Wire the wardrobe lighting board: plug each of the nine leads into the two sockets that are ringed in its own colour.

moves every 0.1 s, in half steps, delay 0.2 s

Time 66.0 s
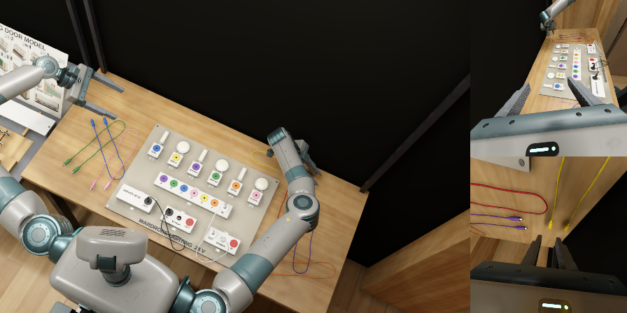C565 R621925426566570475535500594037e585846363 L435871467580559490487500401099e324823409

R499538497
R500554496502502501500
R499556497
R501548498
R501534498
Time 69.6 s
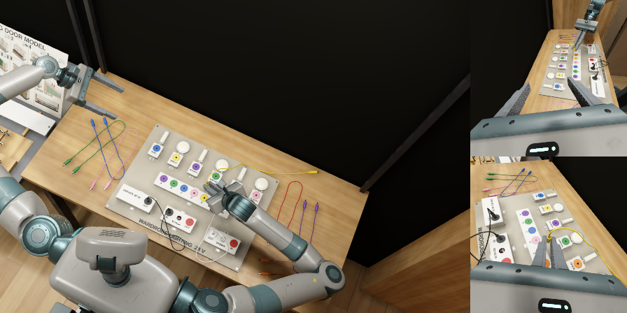C565 R514913408460572557582500557011e606874316 L435871467580559490487500401099e324822409

R501522494
hold
hold
hold
R502504496505500504500
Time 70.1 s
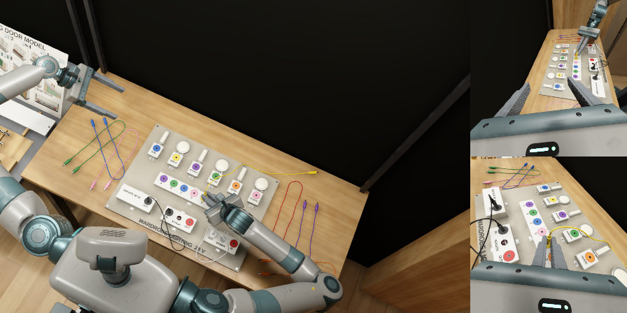C565 R513922404459571558582500557011e605878309 L435871467580559490487500401099e325822409

R500512496510500507500
R500518496510500507500
R502520496
R502522496
R502524496502500501500
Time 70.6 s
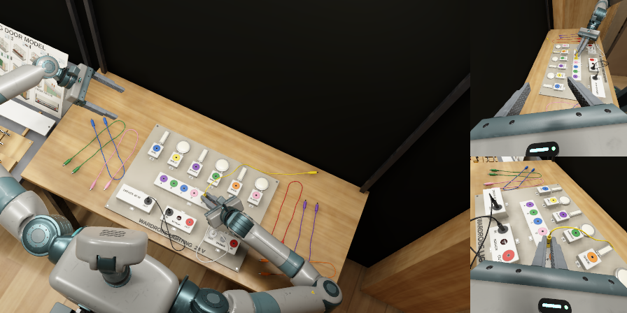C565 R513924403457567561582500558011e605880306 L435871467580559490487500401099e325822409

R502526496
R502530496
hold
hold
R502510496
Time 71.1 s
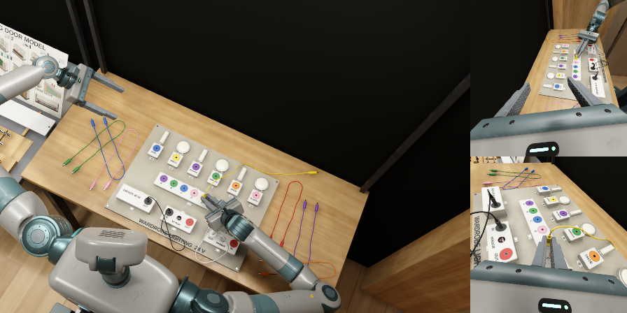C565 R513927403456564563582499558011e604882303 L435871467580559490487500401099e325822410

R502500496
R500496496
hold
R500496496
hold
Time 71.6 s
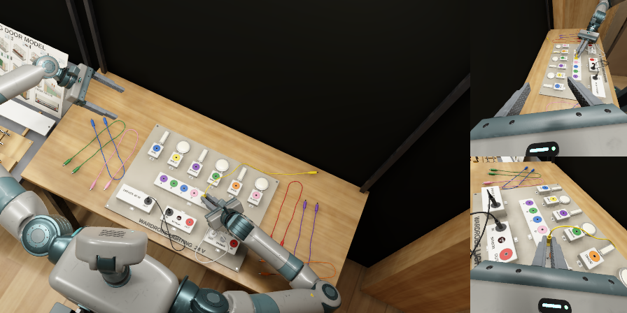C565 R513927404457566562582500558011e604882304 L435871467580559490487500401099e325822410

hold
hold
R500496496500500500516
hold
hold
hold
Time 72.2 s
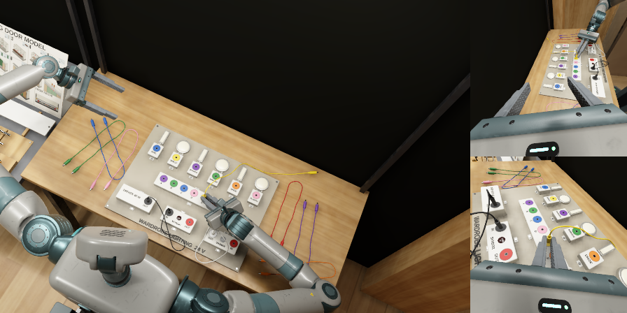C565 R513927404457566562582500557011e604882304 L435871467580559490487500401099e324822409

R505492494
R514482482
R527460468498498499500
R539438456495496498500
R554422463489490491500
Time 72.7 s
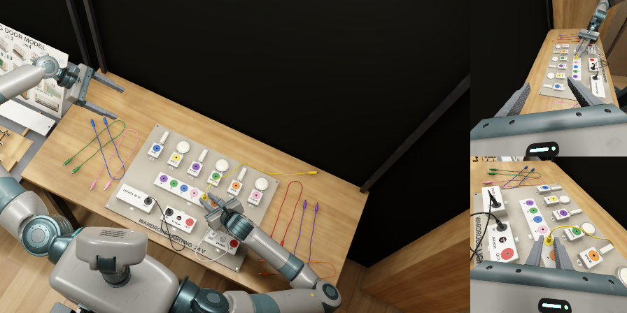C565 R513926403457566562582500557027e605881303 L435871467580559490487500401099e325822409

R565418481478482481500e536410518
R578422502468474473510e520420553
R596438521459466464500e507424587
R612458533454458456500
R630476542453454448500
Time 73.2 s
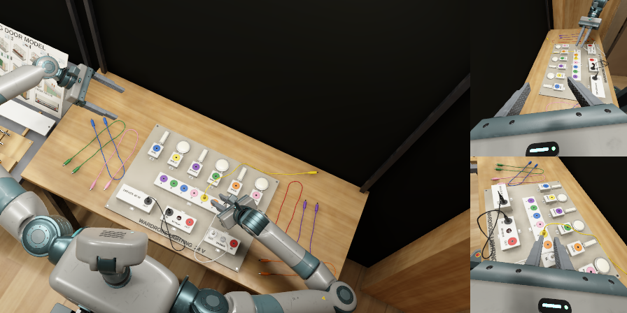C565 R525912397459576551577499563028e612866303 L435871467580559490487500401099e325822409

R639488547453454444500
R645496549457454439500
R648498551460454436500
R651498554467454433500
R654496558472454431500
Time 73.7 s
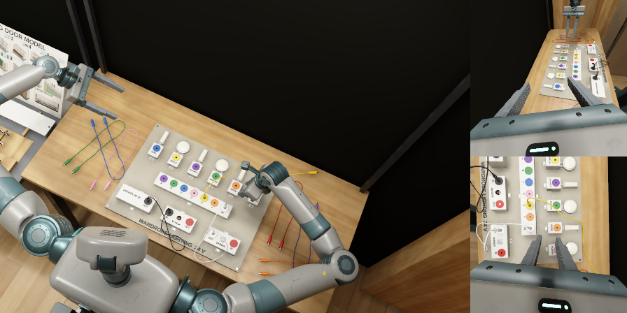C565 R551907406480597514554499584037e610851325 L435871467580559490487500401099e324822409

R657494561477454429500
R658494564480454427500e453458580
R661498567485456425500e461464564
R659508571490456428500 Le503500503
R655528571496460435500
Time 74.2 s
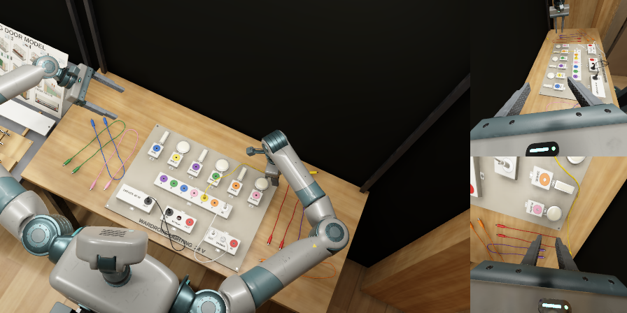C565 R581907418525597494524500597037e601841345 L435871467580559490487500401099e324822409

R644548571499464443500
R623574559500474456500
R601584549501480468500
R571576536502488481500
R549558524503492488500
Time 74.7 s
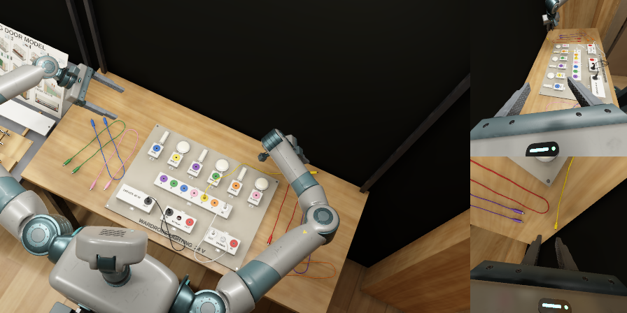C565 R612914432564577501498500600037e595840353 L435871467580559490487500401099e324822409

R527534512
R513516506502496496500
hold
hold
hold
